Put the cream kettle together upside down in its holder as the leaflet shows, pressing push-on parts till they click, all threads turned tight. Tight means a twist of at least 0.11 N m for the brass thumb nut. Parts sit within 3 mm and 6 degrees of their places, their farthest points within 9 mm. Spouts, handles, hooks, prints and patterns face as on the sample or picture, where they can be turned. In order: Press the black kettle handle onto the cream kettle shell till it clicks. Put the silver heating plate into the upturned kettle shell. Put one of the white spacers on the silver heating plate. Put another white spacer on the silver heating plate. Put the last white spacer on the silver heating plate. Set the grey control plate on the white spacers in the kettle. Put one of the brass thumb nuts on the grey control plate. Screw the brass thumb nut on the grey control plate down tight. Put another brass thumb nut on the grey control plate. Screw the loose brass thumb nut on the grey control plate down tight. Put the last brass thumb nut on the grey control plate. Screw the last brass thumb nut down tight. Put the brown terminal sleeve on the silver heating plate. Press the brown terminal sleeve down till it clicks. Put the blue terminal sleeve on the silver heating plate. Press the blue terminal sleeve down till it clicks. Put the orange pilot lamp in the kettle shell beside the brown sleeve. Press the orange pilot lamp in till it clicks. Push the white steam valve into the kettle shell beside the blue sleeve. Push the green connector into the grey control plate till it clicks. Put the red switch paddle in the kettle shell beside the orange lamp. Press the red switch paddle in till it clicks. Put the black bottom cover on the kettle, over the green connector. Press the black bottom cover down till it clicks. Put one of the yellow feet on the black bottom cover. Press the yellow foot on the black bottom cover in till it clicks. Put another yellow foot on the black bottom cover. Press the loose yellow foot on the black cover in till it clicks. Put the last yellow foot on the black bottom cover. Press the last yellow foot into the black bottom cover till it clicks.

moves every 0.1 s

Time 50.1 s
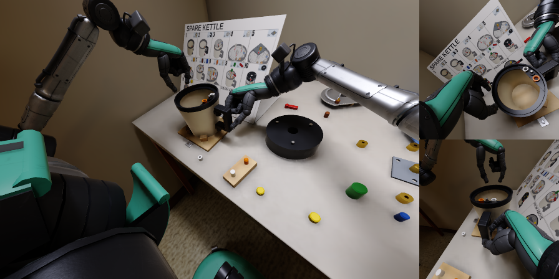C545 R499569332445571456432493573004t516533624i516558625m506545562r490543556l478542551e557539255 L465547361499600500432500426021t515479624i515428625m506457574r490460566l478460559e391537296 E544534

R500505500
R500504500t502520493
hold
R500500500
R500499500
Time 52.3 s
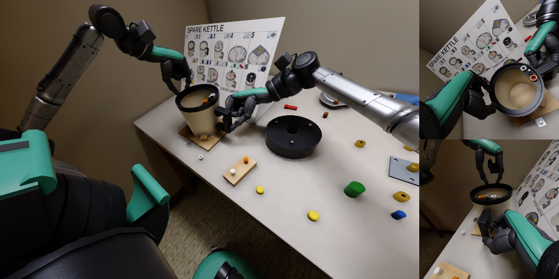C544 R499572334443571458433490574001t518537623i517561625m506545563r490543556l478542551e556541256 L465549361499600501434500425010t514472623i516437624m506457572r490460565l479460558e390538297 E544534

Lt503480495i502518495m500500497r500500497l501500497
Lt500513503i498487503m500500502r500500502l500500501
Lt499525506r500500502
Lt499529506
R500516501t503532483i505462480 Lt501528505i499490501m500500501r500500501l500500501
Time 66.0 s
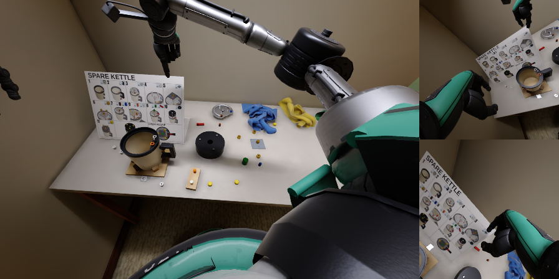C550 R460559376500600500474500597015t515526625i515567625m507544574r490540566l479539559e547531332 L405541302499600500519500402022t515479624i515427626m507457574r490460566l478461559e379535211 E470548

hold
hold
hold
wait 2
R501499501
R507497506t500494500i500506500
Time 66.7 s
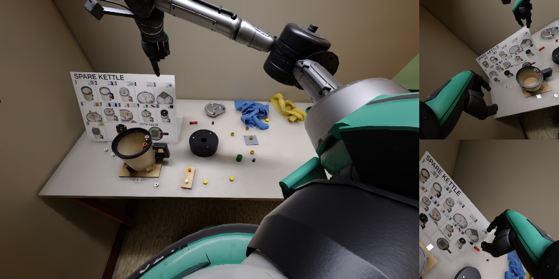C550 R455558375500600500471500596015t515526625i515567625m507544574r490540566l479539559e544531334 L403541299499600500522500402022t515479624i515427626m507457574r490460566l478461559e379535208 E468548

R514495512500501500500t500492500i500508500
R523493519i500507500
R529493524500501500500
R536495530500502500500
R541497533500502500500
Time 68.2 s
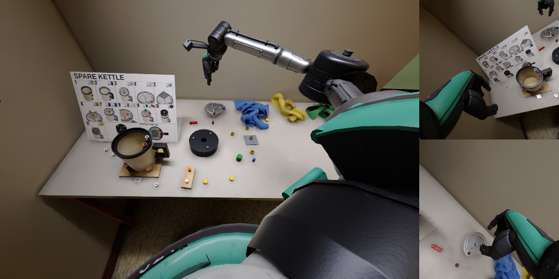C550 R499588411500600499478501597027t515518625i515575625m507544574r490540566l479539559e568540330 L403541299499600500522500402022t515479624i515427626m507457574r490460566l478461559e379535208 E468548

R517550513
R517549513501501500500
R516547512
R515542511
R512536510
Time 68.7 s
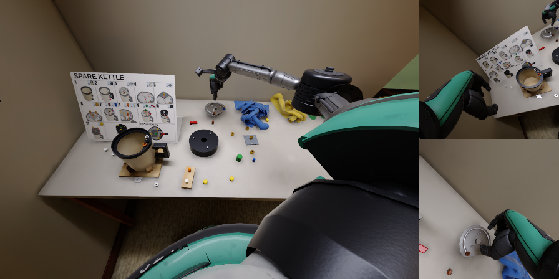C550 R507612418500600500479500598027t515518625i515575625m507544574r490540566l479539559e566548329 L403541299499600500522500402022t515479624i515427626m507457574r490460566l478461559e379535208 E468548

R511530508500501500500
R507522506
R506516504
R503508502
hold
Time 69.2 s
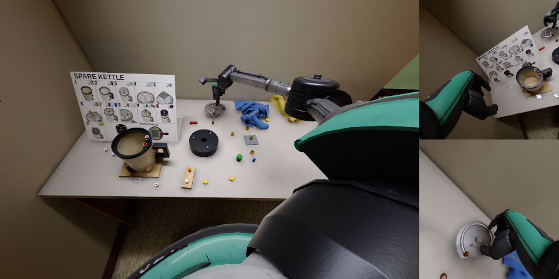C550 R510622420500600499479501598027t515518625i515575625m507544574r490540566l479539559e563553329 L403541299499600500522500402022t515479624i515427626m507457574r490460566l478461559e379535208 E468548

R500499500
hold
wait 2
R500509499501500500500t500507500i500496500
R500519499e495504500
R500523499t500506500i500496500
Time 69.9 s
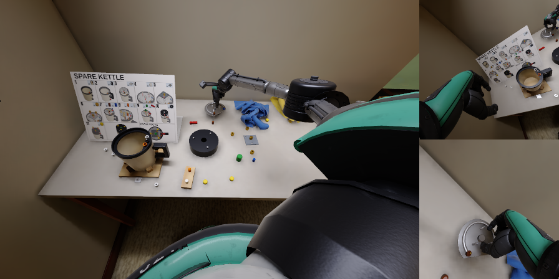C550 R510626420500600500479500598019t515524625i515572625m507544574r490540566l479539559e562554329 L403541299499600500522500402022t515479624i515427626m507457574r490460566l478461559e379535208 E468548

R500518500t500505500i500496500
R500514499t500505500i500496500
R500509499t500505500i500496500
R500504500t500505500i500496500
R500501500t500505500i500496500
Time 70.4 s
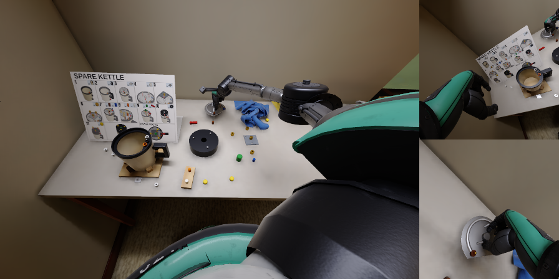C550 R510632420500600500479500598010t515530625i515566625m507544574r490540566l479539559e559556329 L403541299499600500522500402022t515479624i515427626m507457574r490460566l478461559e379535208 E468548

Rt500505500i500496500
Rt500500499i500495500
Ri500497500
Rt501512496i501491497m500499499r500500499l500500499
Rt502524492i503482493m500500497r500500497l500500497
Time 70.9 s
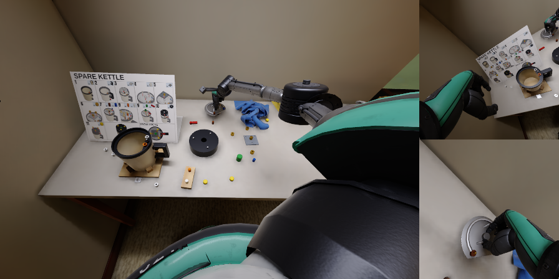C550 R510632420500600500479500598006t515532624i515563625m507544573r490540565l479539559e559556329 L403541299499600500522500402022t515479624i515427626m507457574r490460566l478461559e379535207 E468548

Rt503531488i505475489l501500497
Rt503528488m500500497r500500497
Rt503527489i505474489m500500497r500500497l501501498
R500498500m500500497l501501498
R500493500m500500497r500500497l500500498
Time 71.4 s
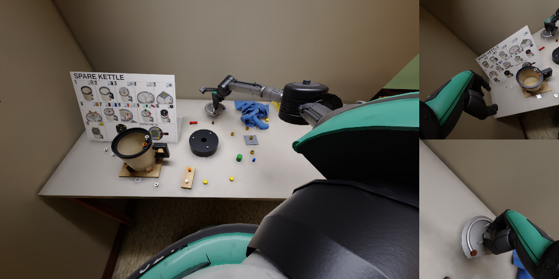C550 R510632420500600500479500598004t515534624i515563625m507544568r490540561l479540555e559556329 L403541299499600500522500402022t515479624i515427626m507457574r490460566l478461559e379535208 E468548

R499485499m500500497l500500498
R497475497501499500500m500500497r500501497l500500498
R495466495501498500500
R493457493500498500500m500500497r500501498l500501498
R491449491500497501500
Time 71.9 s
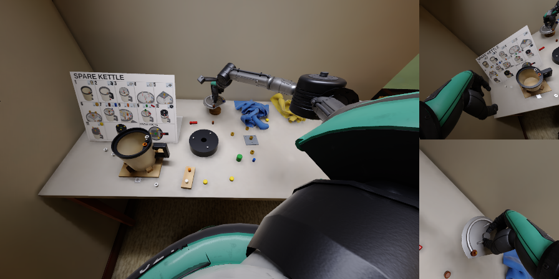C550 R507616418500600501477499597004t515534624i515563625m507544564r490541557l479540552e565551329 L403541299499600500522500402022t515479624i515427626m507457574r490460566l478461559e379535208 E468548

R490446489500497500500
R490444489499497500500m500501499r500501499l500501499e512479500
R489444489499496500500e508479501
R490444489500496500500e506481501
R490444489500497500500r499501499e503483501
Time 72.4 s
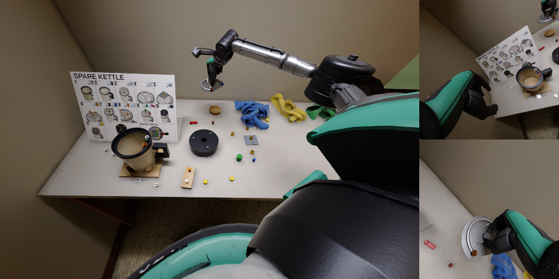C550 R502588412500600502471498596005t515534624i515563625m507545563r490542556l478542551e571541329 L403541299499600500522500402022t515479624i515427626m507457574r490460566l478461559e379535207 E468548

R489444488499497500500e500485501
R487446486499495500500e498485502
R483450482500494500500e499485501
R475463473500492500500
R467477465500489500500
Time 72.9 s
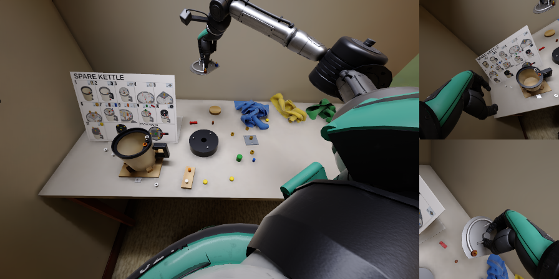C550 R493564402500600502461499592005t515534624i515563625m507545563r490542556l478542551e571534329 L403541299499600500522500402022t515479624i515427626m507457574r490460566l478461559e379535207 E468548

R463490459499488500500
R462496458499487500500
R462499458500487500500
R462500458500487500500e491498503
R461501457499487500500
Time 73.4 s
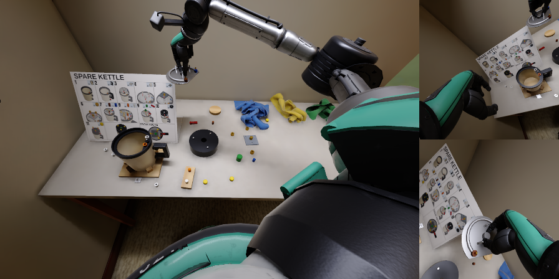C550 R474563380500600502441499581005t515534624i515563625m507545563r490542556l478542551e567534331 L403541299499600500522500402022t515479624i515427626m507457574r490460566l478461559e379535207 E468548

R462502458499487500500
R463509459500488500500
R464516461500488501500
R466524462499489501500
R468529465499489500500
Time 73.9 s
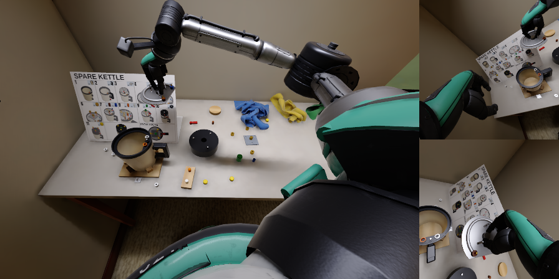C550 R455571359500600501425499567005t515534624i516563625m507545563r490542556l478542551e559537333 L403541299499600500522500402022t515479624i515427626m507457574r490460566l478461559e379535208 E468548

R469532466500490500500e480510502
R470533466500490500500
R470533466500490501500
R471533467500490501500
R473529470500491500500
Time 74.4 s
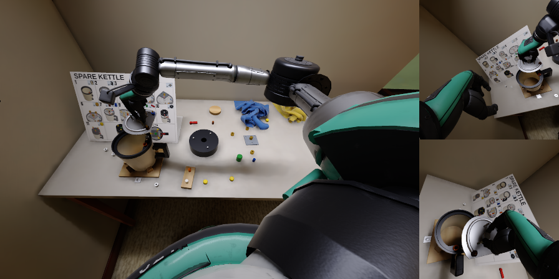C550 R440588342500600501415499552005t515534624i516563625m507545563r490542556l478542551e548544333 L403541299499600500522500402022t515479624i515427626m507457574r490460566l478461559e379535208 E468548

R477524474500492500500
R481520478500493500500
R485515483500495501500
R490511488500496501500
R494507492
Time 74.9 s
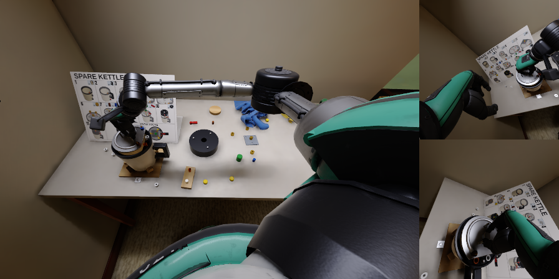C550 R432597333500600501410499543005t515534624i516563625m507545563r490542556l478542551e539550332 L403541299499600500522500402022t515479624i515427626m507457574r490460566l478461559e379535208 E468548

R497503496500499500500
hold
hold
hold
hold
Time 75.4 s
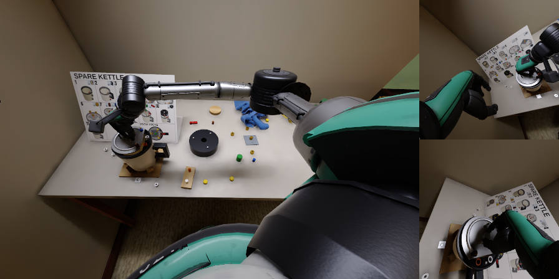C550 R431598332500600501410499543005t515534624i516563625m507545563r490542556l478542551e539550331 L403541299499600500522500402022t515479624i515427626m507457574r490460566l478461559e379535208 E468548

hold
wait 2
R501499500500501501500
R503500500499504502500e504500500
R503502500498505503500
R502503499
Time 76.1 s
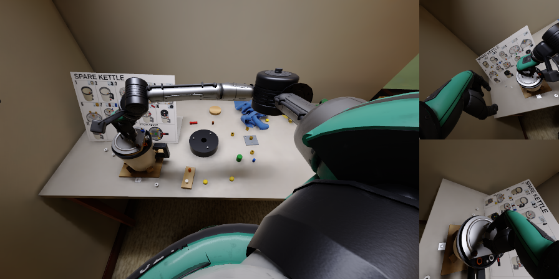C550 R432599332497600499412498547005t515534624i516563625m507545563r490542556l478542551e540551331 L403541299499600500522500402022t515479624i515427626m507457574r490460566l478461559e379535208 E468548

R500504499
R500504500
R500504500
R500504499
R500504500
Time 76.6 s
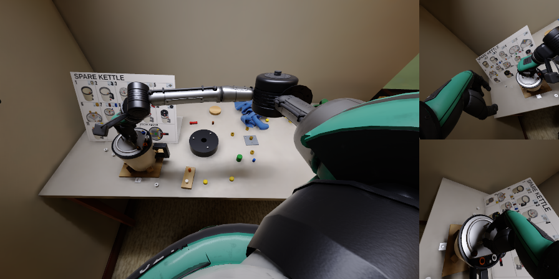C550 R432601332497600499412498547005t515534624i516563625m507545563r490542556l478542551e540552331 L403541299499600500522500402022t515479624i515427626m507457574r490460566l478461559e379535207 E468548

R500505500
R500504500
hold
hold
Rt502514496i502486496 L500507496500501500500
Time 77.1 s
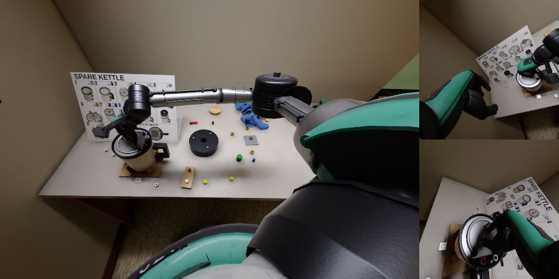C550 R431603332497600499412498547005t515534624i516563625m507545563r490542556l478542551e540553331 L403541299499600500522500402022t515479624i515427626m507457574r490460566l478461559e379535208 E468548

Rt500499500i500499500 L499515491500503500500
Ri500501500 L498523486500505500500
R501500500t500499500i500501500 L497529482500506500500
R501496500t500498500i500502500 L497535479500507500500
R501491499t500497500i500502500 L497539476500508499500
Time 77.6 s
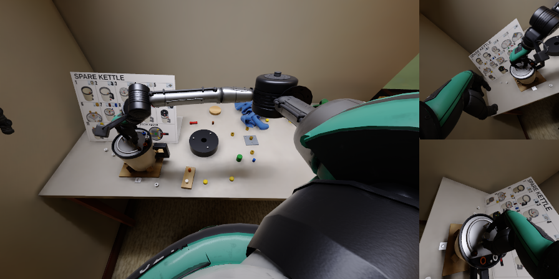C550 R432602332497600499412498547009t515532624i515566626m507545563r490542556l478542551e540553331 L402556291499600500512500401022t515479624i515427626m507457574r490460566l478461559e380538194 E468548

R502483496500501500500t500489500i500509500m500499504r500500503l500499503 L498541475500509499500
R505478492500502499500t501489500i500508500m500498507r500499503e502489503 L498542475500509500500
R513478481500505499500i500505500m499498507r500498507l501498506e505489503 L498542475499509500500
R520483471500508499500t500497500m499500506r500499504l501499504e509493502 L498541475499508500500
R526488463501510499500m499500505r500500504l500500503e509498501 L498538476500508499500
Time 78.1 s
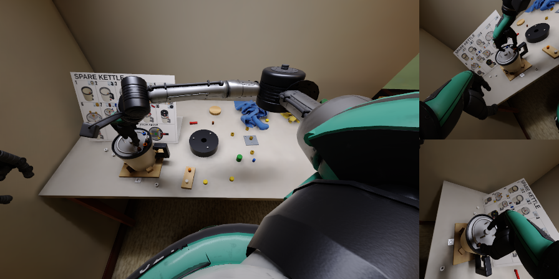C550 R438593323498600500416498554023t515521624i515574626m506543571r490541562l478540557e543549332 L401578278499600499496499400022t515479624i515427626m507457574r490460566l478461559e385534172 E468548

R528494460501510498500r500500502l500500502e506501500 L498534479500507499500
R527510463500509498500m500500502r500500502e503507498 L498530482500506500500
R522526470500508498500r500500502 L498525485500505500500
R515541480r500500502l501500501 L498519489500504500500
R509547488500503499500 L498513493500503500500
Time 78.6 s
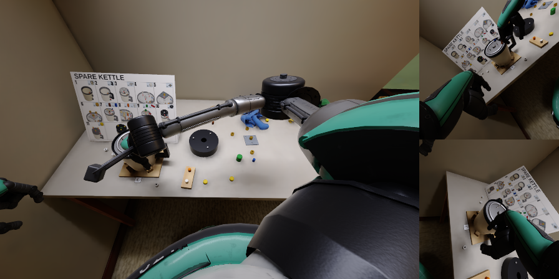C550 R449603308500600501424499565023t515521624i515574626m506543574r490541565l478540559e545554331 L400591270499600500486500401022t515479624i515427626m507457574r490460566l478461559e390528164 E468548

R505548493r500499501l501500501 L499507496
R504544494e500517493
R504537495500501500500e501513495
R503530496e501511495
R502523497 L500500500
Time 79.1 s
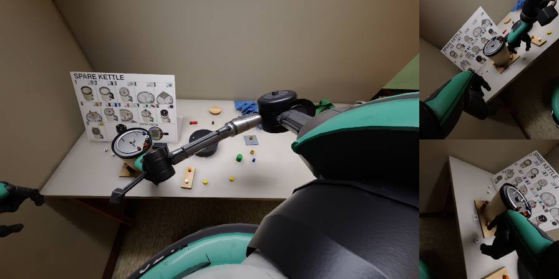C550 R451623306500600500425500567023t515521624i515574626m506543574r490540566l479539559e546563327 L399592269499600500485500401022t515479624i515427626m507457574r490460566l478461559e390528163 E468548

R502517498
hold
R501503500
hold
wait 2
R500509500499501500500t500503500i499497500
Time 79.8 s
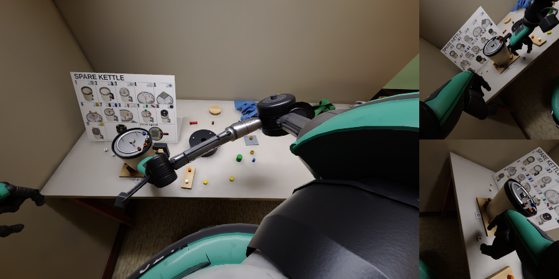C550 R451627306500600501425500567023t515521624i515574626m506543574r490540566l479539559e546565326 L399592269499600500486500401022t515479624i515427626m507457574r490460566l478461559e390528163 E468548

R500518501t500505500i499495500
R500522500t500505500i500494500
R500519500t500504500i500494500
R500514500t500504500i500493500
R500509500t500504500i500494500
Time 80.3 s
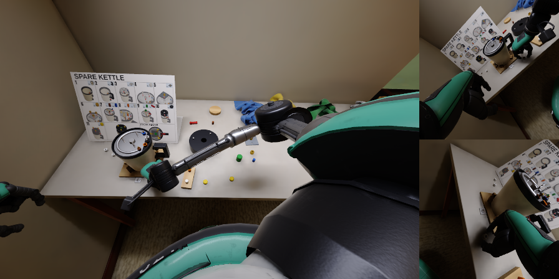C550 R451636306500600500426501567013t515527624i515566626m506543574r490540566l479539559e546569324 L399592269499600500486500401022t515479624i515427626m507457574r490460566l478461559e390528163 E468548

Rt500504500i501493500
Rt500504500i501493500
Rt500504500i501493500
Rt500504500i501493500
Rt500505500i501494499
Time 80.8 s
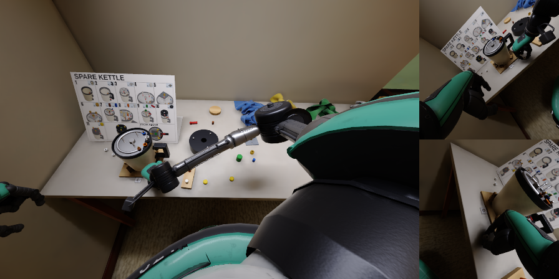C550 R451637306500600500426500567004t515532625i516558627m506543574r490540566l479539559e546569324 L399592269499600500486500401022t515479624i515427626m507457574r490460566l478461559e390528163 E468548

Rt500504499i501494498
Rt500508497i501491496m500500497r500500497l500500498
Rt501509497i501491496
Rt501511497i501490497m500500497r500500497l501500497
Rt502511497m500500497r500500497
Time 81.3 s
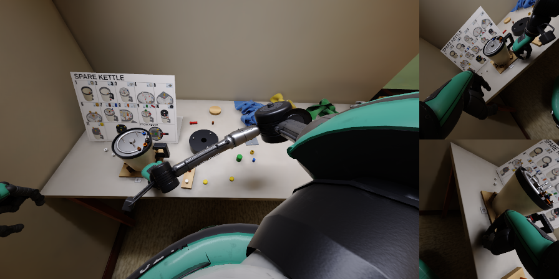C550 R451637306500600500426500567002t515532624i516556626m506543571r490540563l479540557e546569324 L399592269499600500486500401022t515479624i515427626m507457574r490460566l478461559e390528163 E468548

R500499500t502510497m500500497r500500497l501501498
R500494500m500500497r500500497l500500498e499495503
R499486501500501500500e498493505
R498477502500502500500i502489496m500500497r500501497l500500498e498491505
R496469503500503500500e497489506
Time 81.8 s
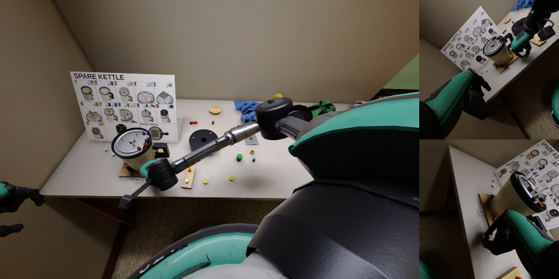C550 R451632306500600500427500568002t515533624i516556626m506544567r490540560l479540554e546567325 L399592269499600500486500401022t515479624i515427626m507457574r490460566l478461559e390528163 E468548

R495459505500504500500m500500497r500501498l500501498
R494452505500505500500
R493447506500505500500m500501498r500501498l500501498
R492446507500506499500e488480508
R490448510499508499500e483479507
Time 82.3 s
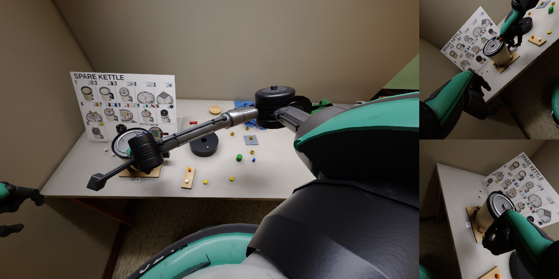C550 R448608309500600500433500574003t515532624i516555626m506545564r490541557l478541551e542559329 L399592269499600500486500401022t515479624i515427626m507457574r490460566l478461559e390528163 E468548

R487452513500510500500i501490497m500501499r499502499l500501500e480481505
R483464517500514500500e475487502
R479477520500517500500e471491498
R477489522500518500500
R477496523501519500500
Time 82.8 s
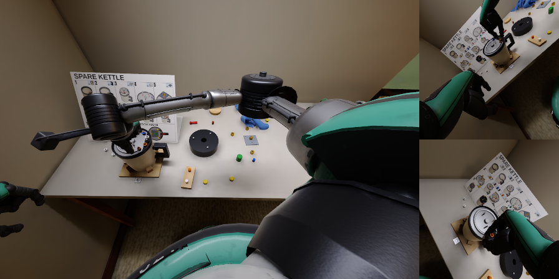C550 R439591318500600499454501589003t515532624i516556626m506546563r489543556l478542551e529552329 L399592269499600500486500401022t515479624i515427626m507457574r490460566l478461559e390528163 E468548

R478500523501519500500
R478501522501518500500
R480502519500516500500
R483503517500514500500
R487504514501512501500
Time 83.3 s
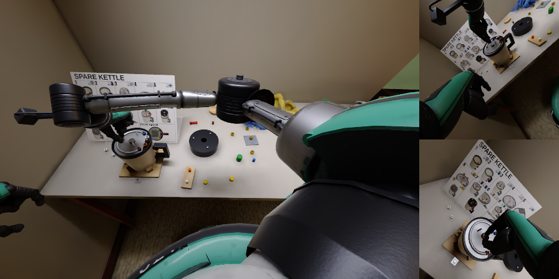C550 R428592328500600499483501598003t515532624i516556626m506546563r489543556l478542551e516552324 L399592269499600500486500401022t515479624i515427626m507457574r490460566l478461559e390528163 E468548

R490504511501510501500
R493505507501507500500
R495504505501504500500
R497503503
hold
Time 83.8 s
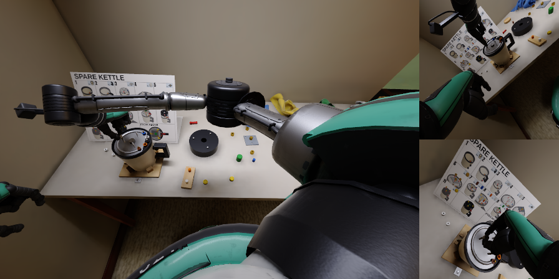C550 R424594332500600500494500600003t515532624i516556626m506546563r489543556l478542551e510553322 L399592269499600500486500401022t515479624i515427626m507457574r490460566l478461559e390528163 E468548

hold
hold
R501500500
R501501502
R501503502e501498502
R501504502
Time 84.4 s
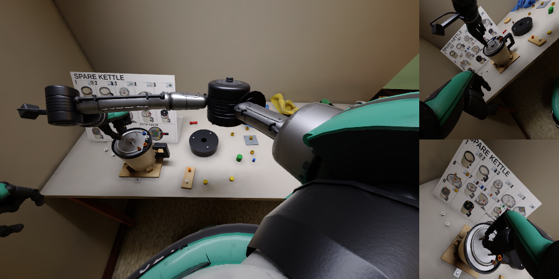C550 R424595333500600500494500600003t515532624i516556626m506546563r489543556l478542551e511552322 L399592269499600500486500401022t515479624i515427626m507457574r490460566l478461559e390528163 E468548

R500505501
R500504500
R500505499
R500505499
R500506500
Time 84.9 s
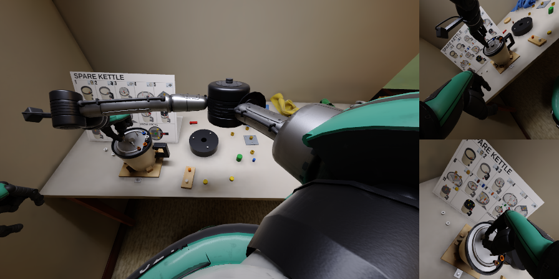C550 R424598333500600500494500600003t515532624i516556626m506546563r489543556l478542551e511553322 L399592269499600500486500401022t515479624i515427626m507457574r490460566l478461559e390528163 E468548

R500506500
R501505500
R501505500
R500505500
R500505500
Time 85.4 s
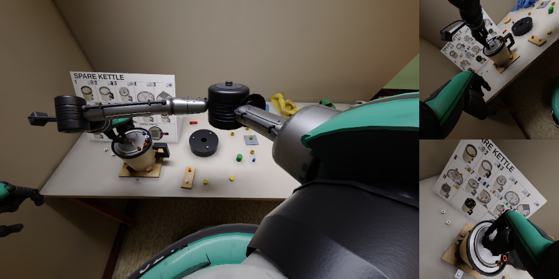C550 R424601333500600500494500600003t515532624i516556626m506546563r489543556l478542551e511554321 L399592269499600500486500401022t515479624i515427626m507457574r490460566l478461559e390528163 E468548

R500505500
R500505500
R500504500
hold
hold
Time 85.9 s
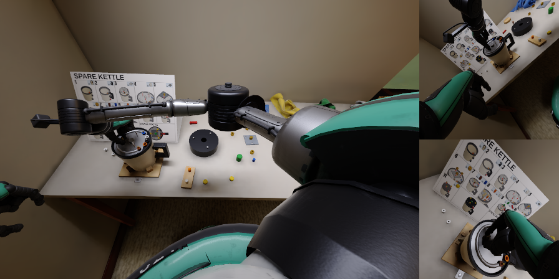C550 R424602333499600500494500600003t515532624i516555626m506546563r489543556l478542551e511555321 L399592269499600500486500401022t515479624i515427626m507457574r490460566l478461559e390528163 E468548

R501500500t501505499i501495498 L499503508i500499500
R501499499t500499500i500499500 L497508517
R500499500i500501500 L495512527t500501500
R500498500t500498500i500501500 L494515533500499500500
R500495500t500498500i500502500 L493517540
